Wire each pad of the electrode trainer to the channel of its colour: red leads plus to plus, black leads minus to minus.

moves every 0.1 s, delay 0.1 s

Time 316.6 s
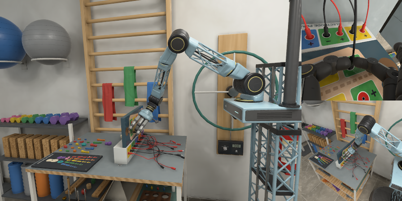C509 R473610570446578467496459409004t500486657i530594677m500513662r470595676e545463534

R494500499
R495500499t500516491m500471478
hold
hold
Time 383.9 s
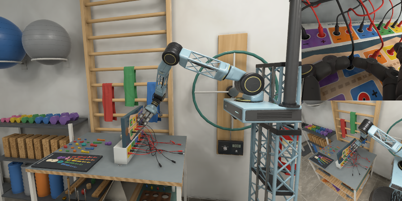C509 R483610621447578467495458409005t500483659i530595676m500511662r470593677e539479560

Rt500496500m500504500
Rt500495500i500510495m500508499r500509496
Rt500497500i500517491m500506499r500523487
Ri500520488m500503499
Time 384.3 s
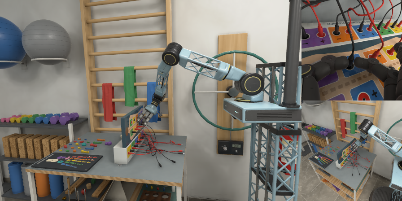C509 R483610621447578467495458409011t500481658i530596676m500515662r470594677e539479560

R500501498i500516489m500500499r500525482
R508503497500501498500i500513490r500514488
R514505495500501498500t500501500i500510492r500508493
R511505496500501498500i500507494
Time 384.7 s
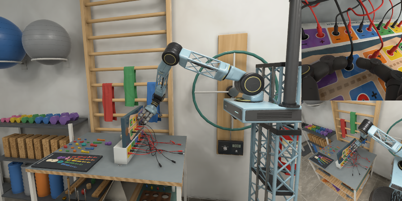C509 R484611620448579467494458409015t500479658i530619662m500518660r470623658e539478559

R504504498
R500503500i500502498
hold
hold
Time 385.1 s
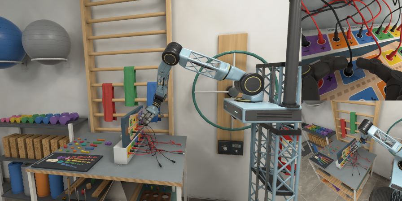C509 R486613619449579468493458409014t500480658i530624657m500518660r470624657e538479558

Rt500503500m500496500
Rt500505500m500495500
Rm500495500
Rt500504500m500495500
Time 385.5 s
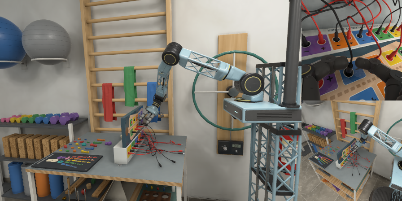C509 R486613619449579467493458409008t500483658i530624657m500515660r470624657e538479559

Rt500504500m500495500
Rt500504500m500495500
Rt500503498i500500501m500494497
Rt500511493i500496504m500482489r500495505
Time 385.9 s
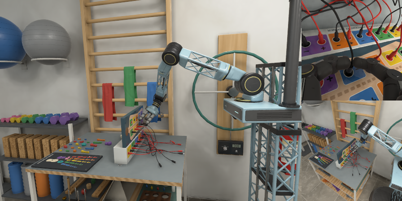C509 R486613619449579467493458409002t500486659i530624657m500511661r470624657e538479559

Rt500518487i500493506m500472479r500493506
Rt500519487i500493506m500470477r500493506
R498499500i500492506r500491507
R495499501i500492506r500493505
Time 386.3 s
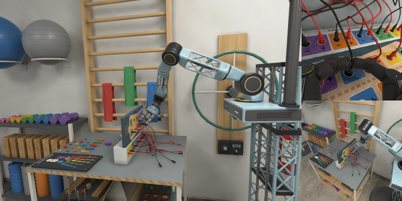C509 R486613619449579467493458410000t500488657i530618662m500509659r470615665e538479559

R492498501i500492506r500495503
R490499501i500492505m500471479
R488499501i500492505r500501499
R487499501i500492505
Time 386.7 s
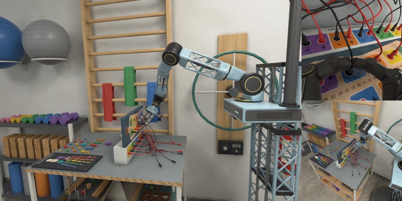C509 R485612619449580468492458410000t500488656i530610668m500509659r470604672e538479559

R487499501i500492505
R489499501
R492498501
R496498500
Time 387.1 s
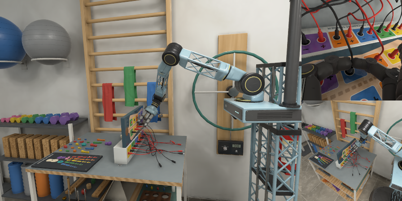C509 R484613619448579468492458410000t500488656i530600674m500510659r470603673e538479559

R499498499
R503499499
R504499499
R503499499e499501497
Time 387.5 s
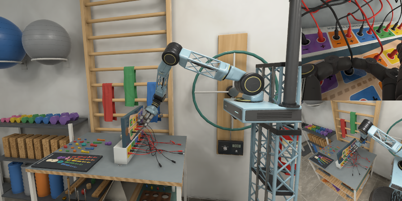C509 R484612619448579468492458409000t500488657i530600675m500509659r470603673e538478559

hold
hold
hold
hold
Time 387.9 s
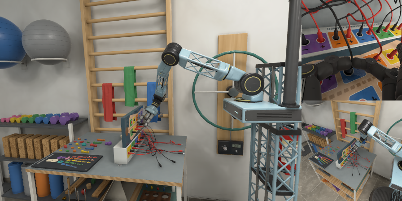C509 R484612619449579467493458410000t500488657i530600675m500509659r470603673e538479558

Rt500512492i500506496m500479485r500510494
Rt500501498i500517489m500495496r500517488
Rt500493501i500518488m500508500r500515490
Rt500492501i500516489m500510501r500516487
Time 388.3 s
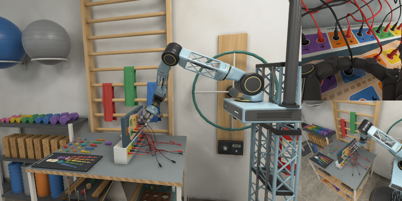C509 R484612619449579467493458410000t500487657i530605671m500509659r470609670e538479558

Rt500492501i500512490m500511501
Rt500495500m500506501
Rt500498500m500501500
R501499500t500501500i500503497
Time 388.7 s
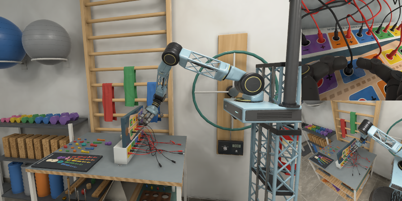C509 R485612619449579467493458409018t500479658i530621661m500520660r470624657e538479558

R506495499i500503497
R514490497500498500500i500503497m500499500
R526483495501493500500
R536480494502486500500i500503497
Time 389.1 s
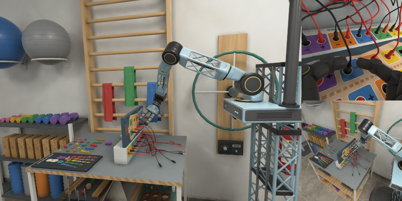C509 R488610618449579467493458409016t500480658i530619662m500519660r470625657e539477558

R541484494503478499500i500503497
R541492495504472499500i500506494
R534497497505467499500
R529499499505465500500e496509504
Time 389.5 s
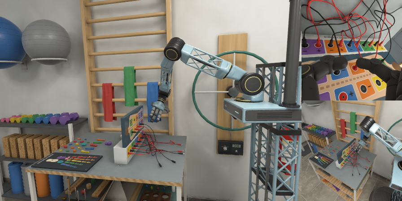C509 R505604616461582457523463410015t500480658i530618663m500518660r470625657e542471559

R525500499505464500500
R524501499505464501500
R523501500505464501500
R523501502504465502500
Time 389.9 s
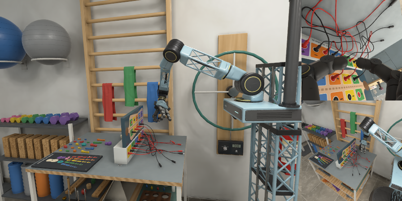C509 R514604615480584450559470425015t500480658i530619662m500518660r470625657e541474560

R523505504504465502500
R523510507504465503500
R523521508503466503500
R523531509503467504500
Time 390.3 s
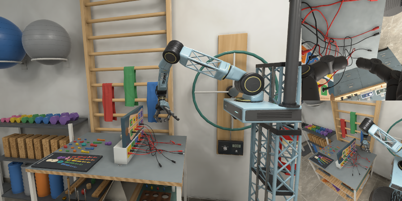C509 R525607617504587451591477466015t500480658i530619662m500518660r470625657e539477561

R523540510502468504500
R522541511502469504500e490526504
R522543511502469504500e490528503
R521543511502470504500
